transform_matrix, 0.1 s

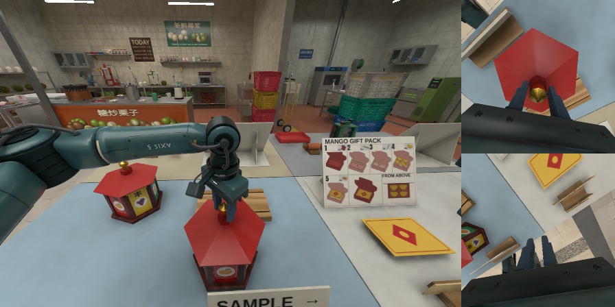R 270 -422 317, 0 0 -100, -39 -92 0, 16. L 395 -2 208, 1 0 -100, 76 65 1, 39. Base. Camera 120 -4 527, 87 -4 -48, -5 -100 0
right matrix: 0.922 -0.388 -0.005 0.270 -0.388 -0.922 0.003 -0.422 -0.006 -0.001 -1.000 0.317; gripper: 0.016
left matrix: -0.653 0.757 0.005 0.395 0.757 0.653 0.003 -0.002 -0.001 0.006 -1.000 0.208; gripper: 0.039
base: 0.000 0.000 0.000

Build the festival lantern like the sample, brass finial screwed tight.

left matrix: -0.922 0.387 0.003 0.395 0.387 0.922 0.005 -0.002 -0.001 0.006 -1.000 0.211
